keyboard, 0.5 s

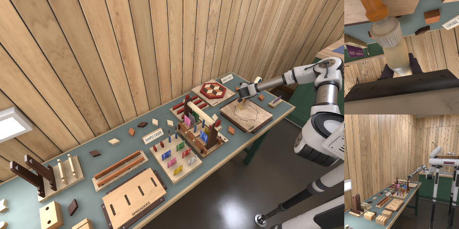R 531 707 915, 60 40 69, -75 -3 66, 37. Base. Camera 809, -3 72 69, 100 4 0

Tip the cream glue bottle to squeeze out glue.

> d37 s10 x6
